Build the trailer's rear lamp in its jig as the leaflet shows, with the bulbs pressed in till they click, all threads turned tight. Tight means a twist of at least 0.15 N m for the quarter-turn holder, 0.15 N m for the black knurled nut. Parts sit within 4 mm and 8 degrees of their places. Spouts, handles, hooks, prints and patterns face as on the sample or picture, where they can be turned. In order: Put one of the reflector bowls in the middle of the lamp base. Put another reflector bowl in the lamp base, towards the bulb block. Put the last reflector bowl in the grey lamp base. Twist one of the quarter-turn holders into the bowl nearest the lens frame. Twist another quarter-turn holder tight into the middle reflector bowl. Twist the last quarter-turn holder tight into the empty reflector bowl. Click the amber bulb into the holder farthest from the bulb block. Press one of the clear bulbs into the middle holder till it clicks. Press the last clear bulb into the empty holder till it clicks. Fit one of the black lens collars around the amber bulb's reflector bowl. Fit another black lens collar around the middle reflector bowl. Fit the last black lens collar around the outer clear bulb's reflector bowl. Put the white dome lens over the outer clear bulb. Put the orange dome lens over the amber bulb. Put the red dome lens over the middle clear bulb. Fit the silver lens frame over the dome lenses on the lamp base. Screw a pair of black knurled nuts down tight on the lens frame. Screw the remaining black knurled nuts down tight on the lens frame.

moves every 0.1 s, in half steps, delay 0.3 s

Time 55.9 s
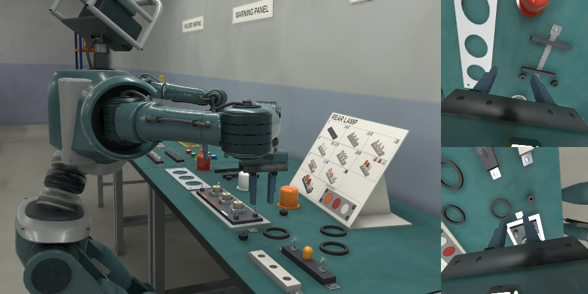C511 R529583503501600500404501473034e512528433 L498586640501600500592499538070e426525662

R548502397499492498500
R544504408500492500500
R537510424498494501500
R528518439498494501500
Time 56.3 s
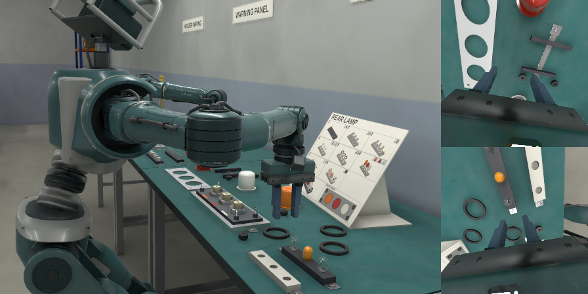C511 R540583480501600501405501468034e499528419 L498586640501600500592499538070e426524662

R518524462499496498500
R507524484499496498500
R502514496
R502506499
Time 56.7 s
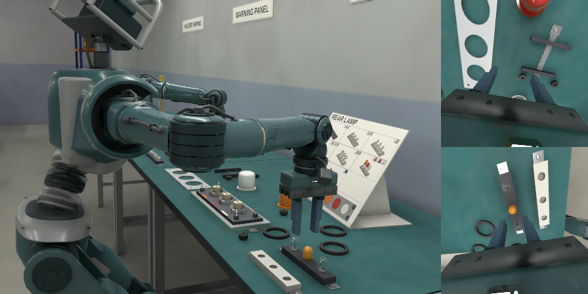C511 R547586465500600500407500464034e492529415 L498586640501600500592499538070e426524662

hold
hold
R502512499
R502524499
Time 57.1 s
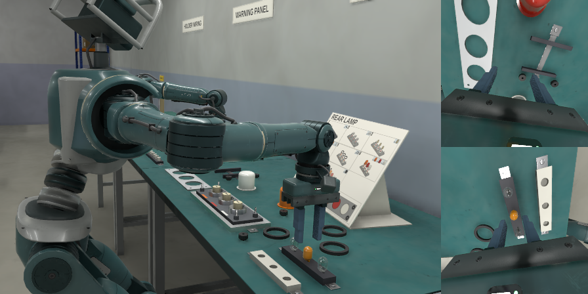C511 R548589464500600500407500462034e492530414 L498586640501600500592499538070e426524662

R500532497
R502532499
R500528500
R500522500
